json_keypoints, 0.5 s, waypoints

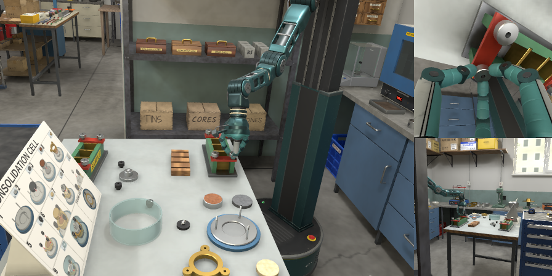R 560 192 932, -13 -19 -97, -54 -81 23, 20, tips 0 -19 149, 16 9 151, -15 8 151. Base. Camera 1357 1082 1538, -55 -72 -42, -81 58 7
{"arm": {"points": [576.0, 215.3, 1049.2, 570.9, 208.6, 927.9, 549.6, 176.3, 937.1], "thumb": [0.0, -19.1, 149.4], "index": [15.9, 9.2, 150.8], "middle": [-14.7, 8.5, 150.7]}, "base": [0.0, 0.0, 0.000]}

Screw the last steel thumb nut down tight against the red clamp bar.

{"arm": {"points": [587.2, 209.4, 1048.9, 573.2, 199.5, 929.4, 552.8, 186.3, 935.5], "thumb": [0.0, -5.4, 142.9], "index": [-4.9, -2.1, 137.3], "middle": [6.4, -1.6, 136.7]}, "base": [-0.1, 0.0, 0.001]}
